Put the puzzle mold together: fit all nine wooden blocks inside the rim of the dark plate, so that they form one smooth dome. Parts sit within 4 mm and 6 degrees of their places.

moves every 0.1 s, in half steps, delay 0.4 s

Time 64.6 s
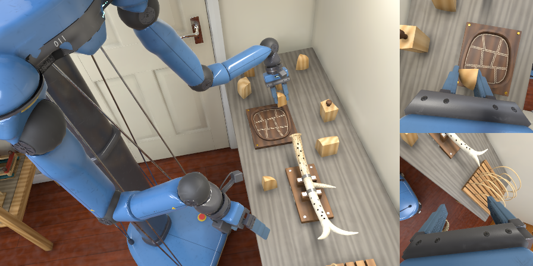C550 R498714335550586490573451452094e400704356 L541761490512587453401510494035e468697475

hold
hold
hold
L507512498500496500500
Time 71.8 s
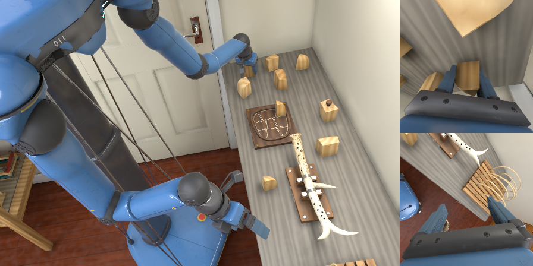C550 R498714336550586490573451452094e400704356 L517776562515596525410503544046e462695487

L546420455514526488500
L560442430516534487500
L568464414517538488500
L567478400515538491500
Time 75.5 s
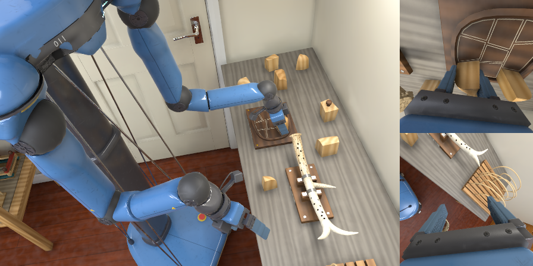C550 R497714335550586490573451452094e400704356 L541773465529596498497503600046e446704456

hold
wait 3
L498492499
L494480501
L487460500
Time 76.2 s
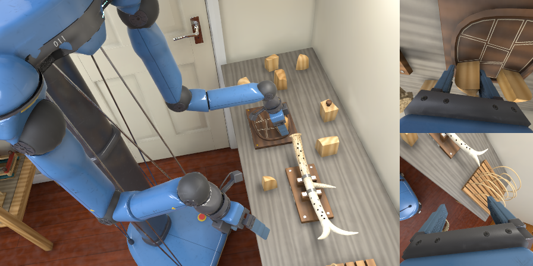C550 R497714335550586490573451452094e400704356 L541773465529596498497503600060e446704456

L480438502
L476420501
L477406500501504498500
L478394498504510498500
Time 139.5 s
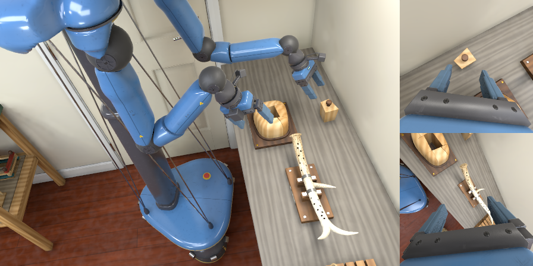C550 R511702417548588502584454471094e423704414 L581749485548583472447503415065e475698515

hold
hold
L505508497500500500493
L512518494
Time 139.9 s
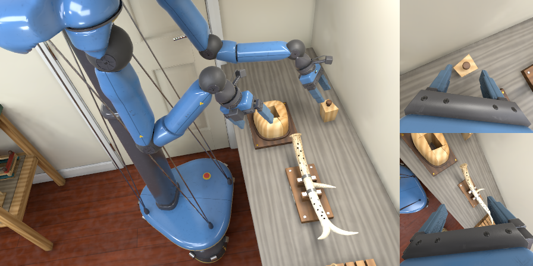C550 R511702417548588502584454471094e423704414 L584752484548583471449500414065e477697514

L519528489
L521536486500500500493
L517530488
L511520493500500500493
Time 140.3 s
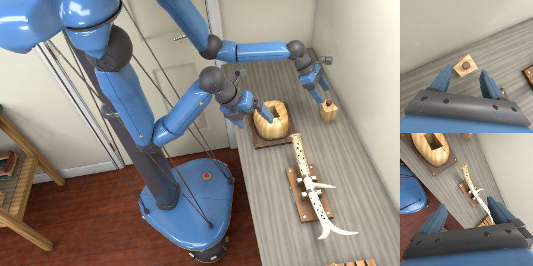C550 R511702417548588502584454471094e423704414 L584753483548583471449500414065e477697514

L505510497
L501502498500500500495
hold
hold
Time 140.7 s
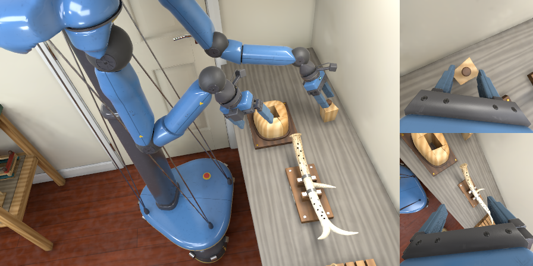C550 R511702417548588502584454471094e423704414 L589760481548583471448500414047e484693512

L500500500500500500460
L500500500
hold
hold
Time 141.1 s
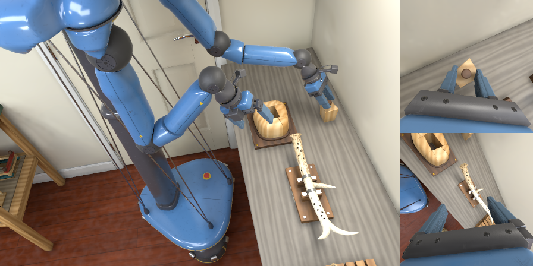C550 R511702417548588502584454471094e423704414 L589761480548583471448500414041e484693512

L500496500
L500486500
L497470500
L487446500
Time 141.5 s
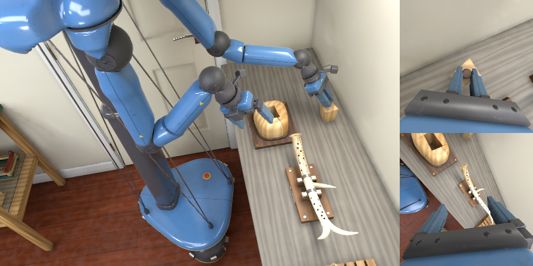C550 R511702417548588502584454471094e423704414 L589761480548583471448500414021e485693512

L471428498500502500500
L438428494500506500500
L407438495500508500500
L390448494500508500500
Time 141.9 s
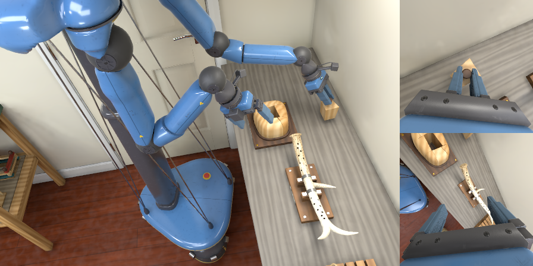C550 R511702417548588502584454471094e423704414 L589756480548583471449500414021e483693512

L384454492500508500500
L381458493499510502500
L383460494499510502500
L387462492500508500500
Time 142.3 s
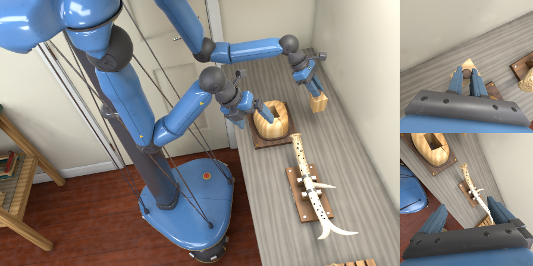C550 R511702417548588502584454471094e423704414 L573742480547583469445500416021e470699514

L394472492500508500500
L415496494
L440520496499504502500
L467532497499504502500
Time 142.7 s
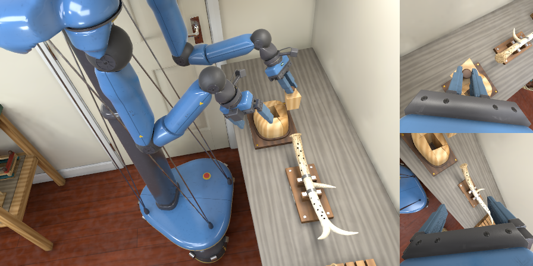C550 R511702417548588502584454471094e423704414 L544731478545583466439500420021e444704520

L488530499
L497518500
hold
hold
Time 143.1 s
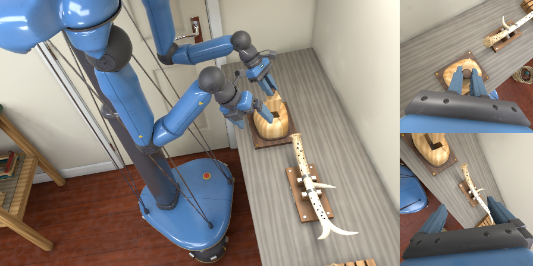C550 R511702417548588502584454471094e423704414 L530733477543583464437500423021e432703524

hold
hold
L501512498
L504526498500498497500
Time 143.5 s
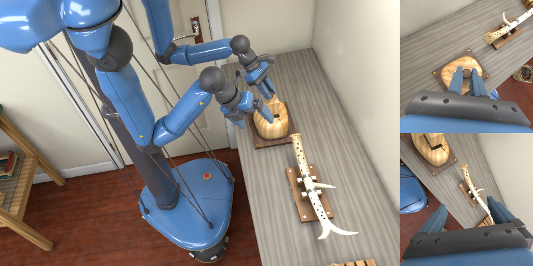C550 R511702417548588502584454471094e423704414 L530736477543583464436499423021e431703524

L503536500
L500544500
L497554500
L496558502
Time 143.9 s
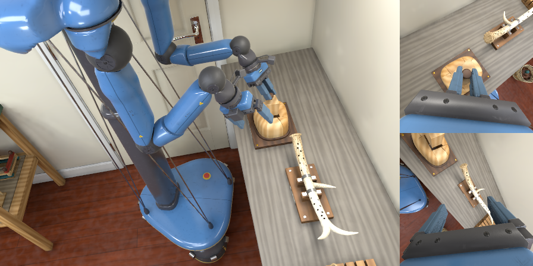C550 R511702417548588502584454471094e423704414 L531739477544582464437500423021e431703525

L499550502
L499538502
L499526502
L500516500
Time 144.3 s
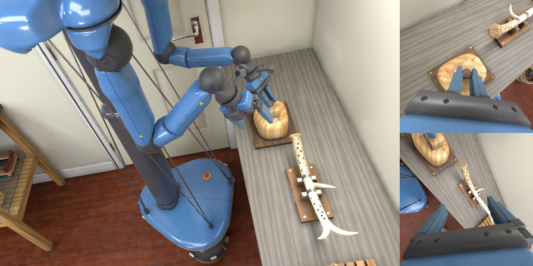C550 R511702417548588502584454471094e423704414 L530751477544582464437500422021e429703525

L500506500
hold
hold
L500502500500500500511
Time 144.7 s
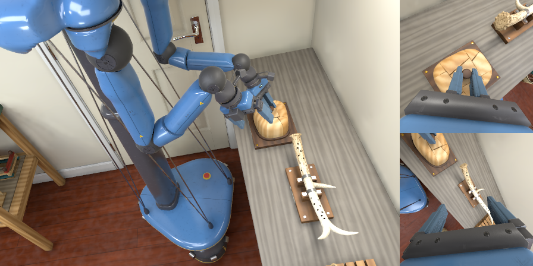C550 R511702417548588502584454471094e423704414 L530757477544582464437500422021e429703525

hold
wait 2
L500500500
hold
L496494502
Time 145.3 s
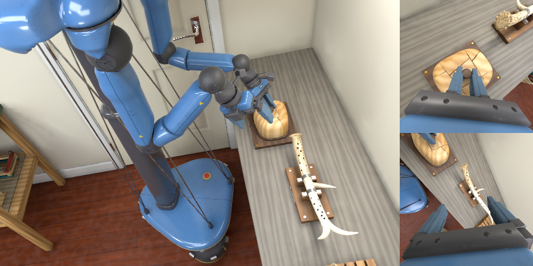C550 R511702417548588502584454471094e423704414 L531757477545582464437500422031e429703525

L493486505
L489474511
L482460516502500501500
L485442526510498500500
L497430539521494499500
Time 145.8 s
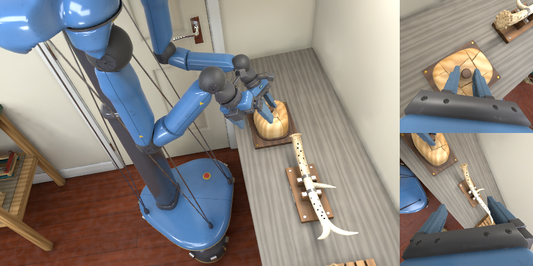C550 R511702417548588502584454471094e423704414 L530757477545582464437500422032e429703525

L505428542524492499500
L507432539521494499500
L506446531517496498500
L504466521510498500500
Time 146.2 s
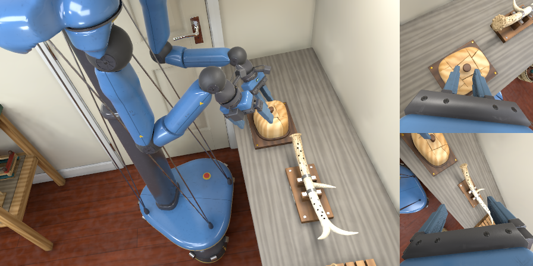C550 R511702417548588502584454471094e423704414 L527748481545583467437503422032e425702526

L500482510
L500492503
hold
hold
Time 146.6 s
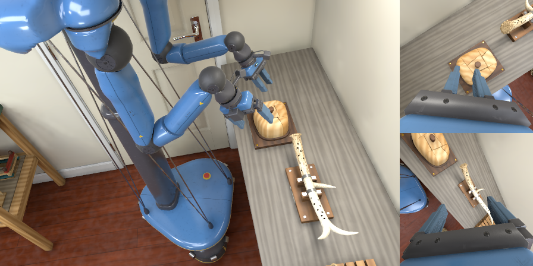C550 R511702417548588502584454471094e423704414 L528733490547587483441516421032e428703525

hold
hold
hold
hold
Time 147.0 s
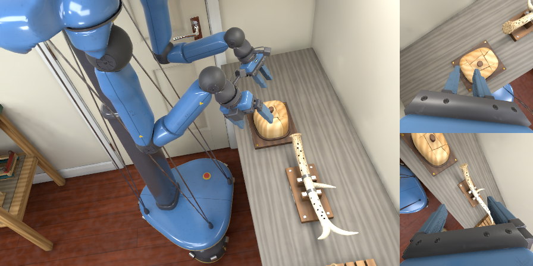C550 R511702417548588502584454471094e423704414 L528731490546587484441516421032e429703525

hold
hold
hold
hold
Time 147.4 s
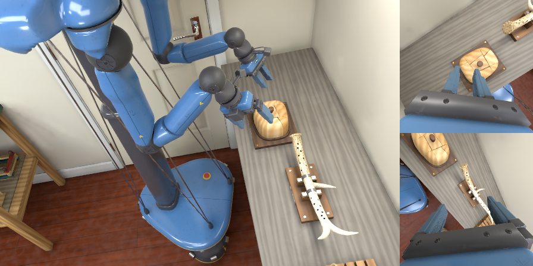C550 R511702417548588502584454471094e423704414 L528732490546587484441516421032e429703525

hold
hold
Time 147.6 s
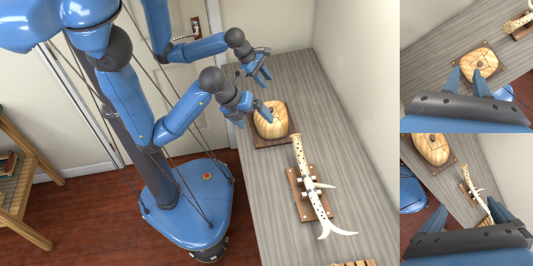C550 R511702417548588502584454471094e423704414 L528732490546587484441516421032e429703525

hold
hold
hold
hold
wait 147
done
